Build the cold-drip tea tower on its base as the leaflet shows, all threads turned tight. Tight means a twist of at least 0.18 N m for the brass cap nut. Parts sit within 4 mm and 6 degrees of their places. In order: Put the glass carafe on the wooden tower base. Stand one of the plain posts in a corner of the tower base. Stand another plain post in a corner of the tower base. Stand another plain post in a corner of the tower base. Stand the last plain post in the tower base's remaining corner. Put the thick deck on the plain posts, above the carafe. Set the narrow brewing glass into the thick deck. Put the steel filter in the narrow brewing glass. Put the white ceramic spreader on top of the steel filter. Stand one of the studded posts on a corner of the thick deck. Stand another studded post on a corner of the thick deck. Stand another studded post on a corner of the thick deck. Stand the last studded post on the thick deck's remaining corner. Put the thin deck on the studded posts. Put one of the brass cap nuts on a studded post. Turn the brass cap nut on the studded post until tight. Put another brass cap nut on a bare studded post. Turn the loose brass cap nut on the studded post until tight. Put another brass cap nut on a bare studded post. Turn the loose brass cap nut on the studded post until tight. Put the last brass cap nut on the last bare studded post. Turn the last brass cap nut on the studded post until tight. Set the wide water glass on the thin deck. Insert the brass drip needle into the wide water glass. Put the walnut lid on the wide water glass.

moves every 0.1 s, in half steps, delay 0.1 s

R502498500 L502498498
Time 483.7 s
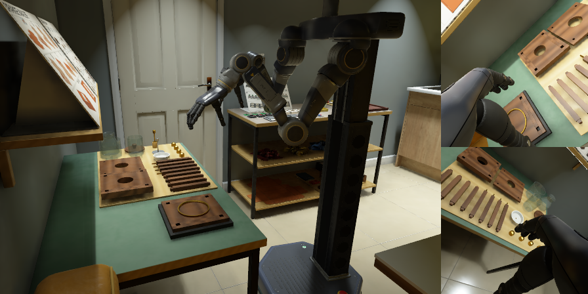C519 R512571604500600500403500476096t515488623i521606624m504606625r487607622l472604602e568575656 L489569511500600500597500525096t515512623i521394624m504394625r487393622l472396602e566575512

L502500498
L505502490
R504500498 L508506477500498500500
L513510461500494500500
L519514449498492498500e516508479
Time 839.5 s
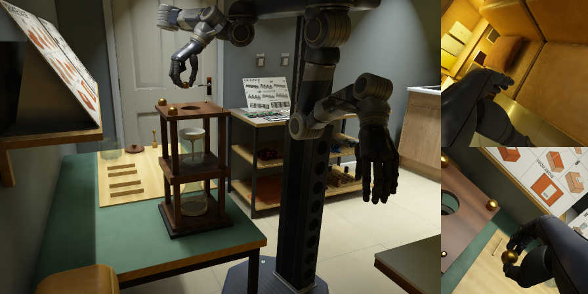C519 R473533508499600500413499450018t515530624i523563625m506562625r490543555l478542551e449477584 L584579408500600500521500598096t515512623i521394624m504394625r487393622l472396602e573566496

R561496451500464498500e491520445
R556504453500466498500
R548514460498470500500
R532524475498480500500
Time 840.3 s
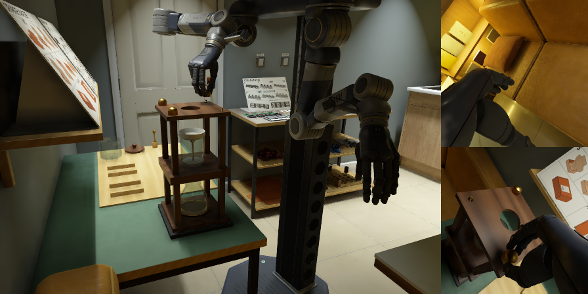C519 R490538492500600501443500418018t515530624i523563625m506562625r490543555l478542551e447483568 L584579408500600500521500598096t515512623i521394624m504394625r487393622l472396602e573566496

R501500506500420500500e504502591
R500498504500418500500e514460571
R500496500500424500500e510472547
R500496498498428498500t502513496i499493498m500494498
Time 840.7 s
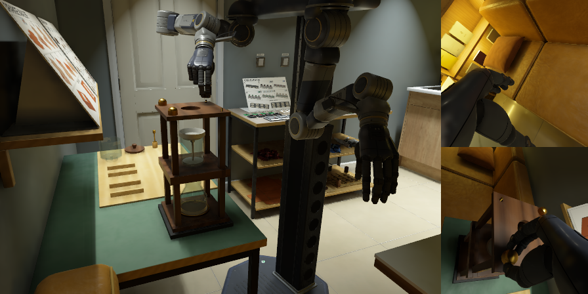C519 R489539493499600501496501400018t515530624i523563625m506562625r490543555l478542551e448481585 L584579408500600500521500598096t515512623i521394624m504394625r487393622l472396602e573566496

R502496498498426498500
R500498500500424500500
R500500502500418500500e493554465 Le500500502
R502500502500408500500
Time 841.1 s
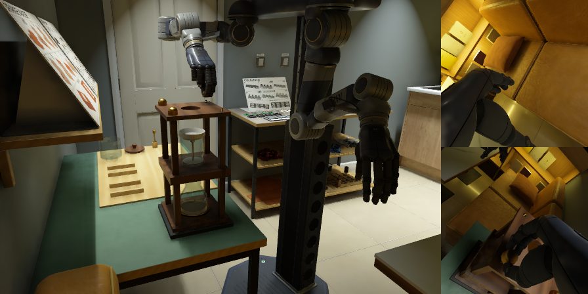C519 R489538493500600500556501417018t515530624i524563625m506562625r490543555l478542551e447492584 L584579408500600500521500598096t515512623i521394624m504394625r487393622l472396602e573566496

R504498502500402500500e494534427
R504498500500400500500
R502498500500398502500e505508400
R502500500500398502500e511494397
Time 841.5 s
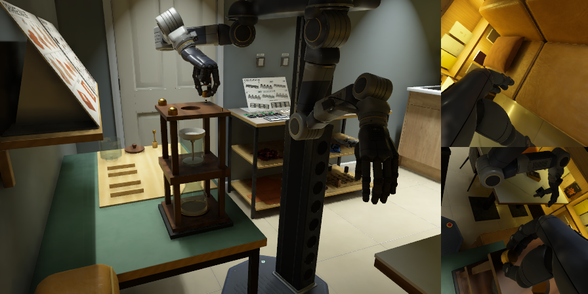C519 R489538493500600500595500468018t515530624i524563625m506562625r490543555l478542551e447498572 L584579408500600500521500598096t515512623i521394624m504394625r487393622l472396602e573566496

R502500502500402502500
R502500502502410502500e520470413
R502498502502428502500e518446435 Le500498502
R500498502500462502500
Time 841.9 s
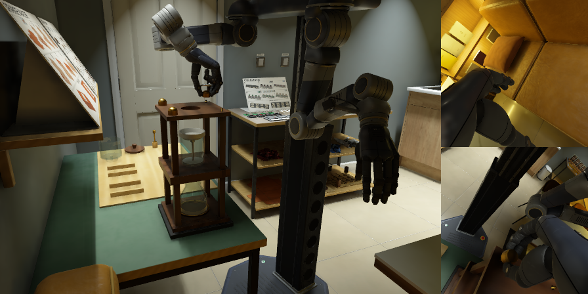C519 R490538492501600500592499540018t515530624i524563625m506562625r490543555l478542551e450495552 L584579408500600500521500598096t515512623i521394624m504394625r487393622l472396602e572566496

hold
hold
hold
hold
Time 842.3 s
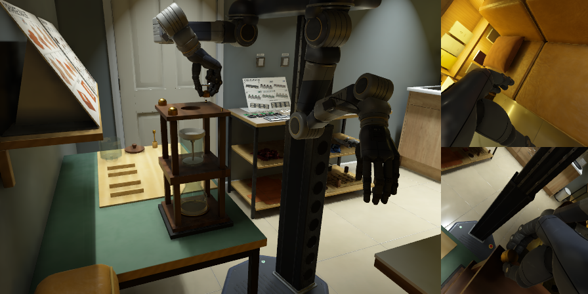C519 R489538492500600500584500555018t515530624i524563625m506562625r490543555l478542551e451491548 L584579408500600500521500598096t515512623i521394624m504394625r487393622l472396602e573566496

R502498504
R502500504
R502500504
hold
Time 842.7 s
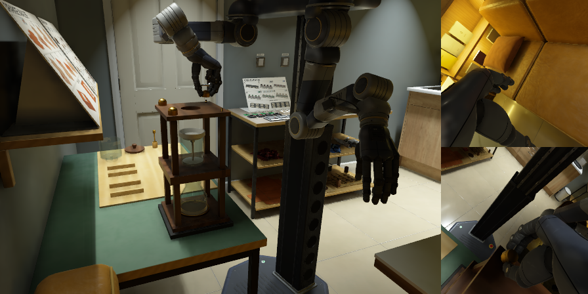C519 R489538493500600500584500554018t515530624i524563625m506562625r490543555l478542551e451491548 L584579408500600500521500598096t515512623i521394624m504394625r487393622l472396602e573566496

hold
R502506502
R502512502
R504512502e502500498
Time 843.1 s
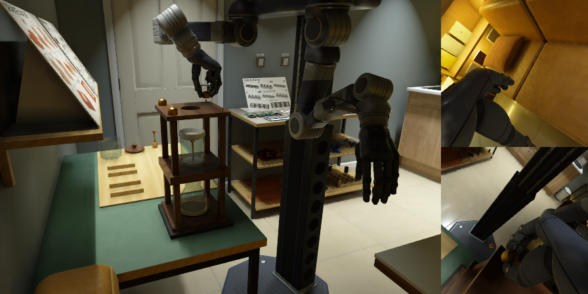C519 R489539493500600500584500554018t515530624i524563625m506562625r490543555l478542551e451491548 L584579408500600500521500598096t515512623i521394624m504394625r487393622l472396602e573566496

R504510502
R502508502
R500508504
hold
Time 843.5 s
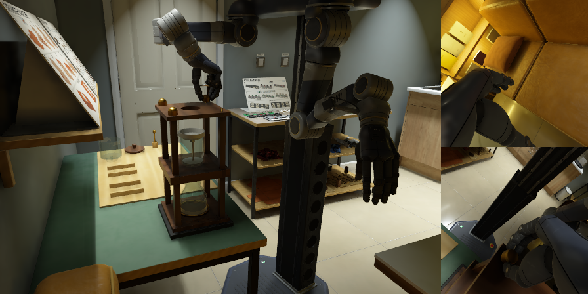C519 R489542493500600500584500554018t515530624i524563625m506562625r490543555l478542551e451492548 L584579408500600500521500598096t515512623i521394624m504394625r487393622l472396602e573566496

R502500502
R502500502
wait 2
Re500514500
Re502532498 Le502504498
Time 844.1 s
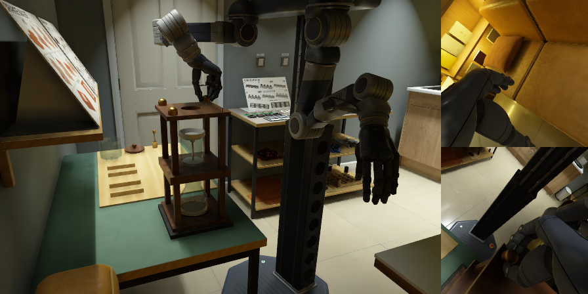C519 R489542493500600500584500554018t515530624i524563625m506562625r490543555l478542551e451492548 L584579408500600500521500598096t515512623i521394624m504394625r487393622l472396602e573566496

Re502536500
R502500502500508500500e502536504
R502500502500518500500e499528510
R502500502500536500500
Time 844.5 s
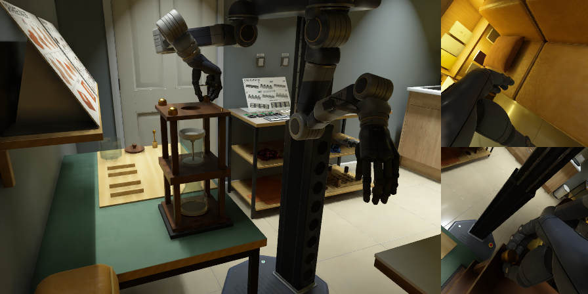C519 R489542493500600500586500551018t515529624i524563625m506562625r490543555l478542551e451499548 L584579408500600500521500598096t515512623i521394624m504394625r487393622l472396602e573566496

R502498504500554500500
R502498504500576502500e484510571
R502498504500596500500
R502498504498604500500e489510603
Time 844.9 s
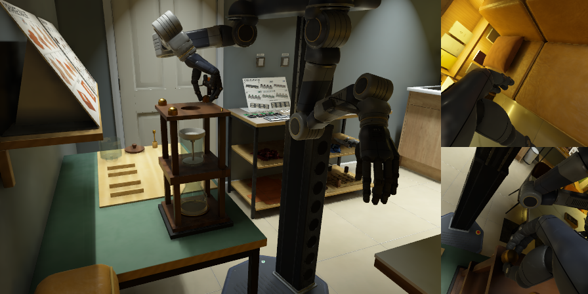C519 R490542493499600500600501505018t515529624i524563625m506562625r490543555l478542551e449503558 L584579408500600500521500598096t515512623i521394624m504394625r487393622l472396602e573566496

R502498504498606500500
R502498502500606500500e500492594
R502496500498602500500
R502496500498594500500e503460560
